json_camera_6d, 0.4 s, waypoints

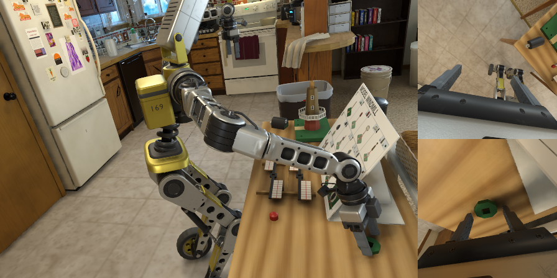R 400 251 729, 41 89 20, 62 -43 66, 66. L 125 -436 1505, 16 89 43, 26 39 -88, 110. Base. Camera 624, -16 -89 -43
{"right": {"position": [0.400, 0.251, 0.729], "rotation": [-0.669, 0.151, 0.728, 0.618, -0.432, 0.657], "gripper": 0.066}, "left": {"position": [0.125, -0.436, 1.505], "rotation": [0.953, -0.252, 0.171, 0.261, 0.387, -0.884], "gripper": 0.110}, "base": [0.000, 0.000, 0.000]}

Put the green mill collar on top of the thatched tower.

{"right": {"position": [0.401, 0.257, 0.732], "rotation": [-0.670, 0.152, 0.726, 0.616, -0.432, 0.659], "gripper": 0.066}, "left": {"position": [0.125, -0.436, 1.505], "rotation": [0.953, -0.252, 0.171, 0.261, 0.387, -0.884], "gripper": 0.110}, "base": [0.000, 0.000, 0.000]}
